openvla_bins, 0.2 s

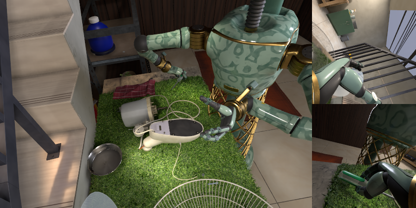R 148 -157 1106, 36 39 85, 86 22 -47, 16, tips 14 24 103, 19 54 105, 4 52 104. L 123 28 473, -91 -25 -33, 4 -85 53, 81, tips 13 11 103, 18 -89 104, 3 -90 105. Camera 740, -10 -70 -71

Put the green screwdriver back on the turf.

130 135 136 129 127 128 4 128 128 128 128 128 128 128 128 128 128 128 128 128 128 128 255 128 128 128 128 128 128 128 128 128
